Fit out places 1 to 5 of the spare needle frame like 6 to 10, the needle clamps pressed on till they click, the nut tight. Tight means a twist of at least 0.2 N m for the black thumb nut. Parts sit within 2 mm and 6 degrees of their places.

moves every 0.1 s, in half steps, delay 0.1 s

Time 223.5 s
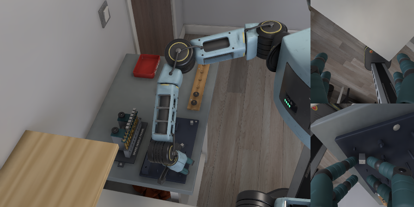C546 R495762418524590537415501553012t519486631i519514631m481515631r481485631e502674461 L528697314500600500464500593112t519566631i519434631m481434631r481566631e602626299

Rt500505500i500496500m500496500r500504500
Rt500500499i500501500m500496500r500504500
Rt500499499i500501500r500504500
Rt500499500m500496500r500504500
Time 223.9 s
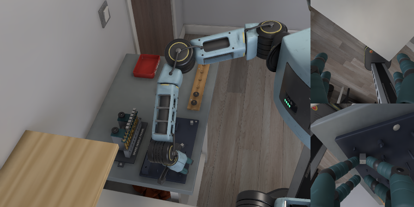C546 R495762418524590537415501553009t519489631i519514631m481510631r481490631e502674461 L528697314500600500464500593112t519566631i519434631m481434631r481566631e602626299

Rm500496500r500504500
Rt500499500r500504500
Rt500501500i500498500m500499500r500501500
Rt500511495i500484493m500485492r500515492
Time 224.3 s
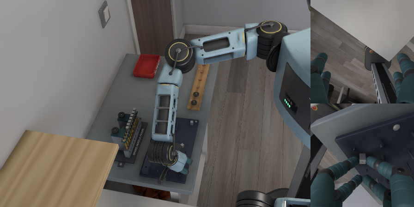C546 R495762418524590537415501553010t519488631i519514631m481507631r481493631e502674461 L528697314500600500464500593112t519566631i519434631m481434631r481566631e602626299

Rt500504500i500496500m500497500r500503500
Rt500505498i500492497m500492496r500509496
Rt500514493i500477488m500478487r500523486
Rt500523486i500465476m500466474r500534473
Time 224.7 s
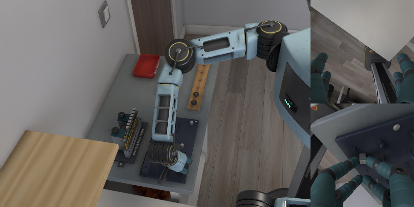C546 R495762418524590537415501553006t519490631i519512631m481506631r481495631e502674461 L528697314500600500464500593112t519566631i519434631m481434631r481566631e602626299

Rt500523486i500464474m500465473r500535472
R500496502i500464474
R500484502
R498468502500506500500
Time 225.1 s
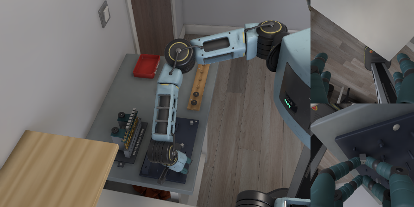C546 R495762418524590537415501553004t519492629i519511630m481505630r481496630e502674461 L528697314500600500464500593112t519566631i519434631m481434631r481566631e602626299

R489456508500526500500
R479452516500550500500
R466456525500572500500
R458462527500584500500
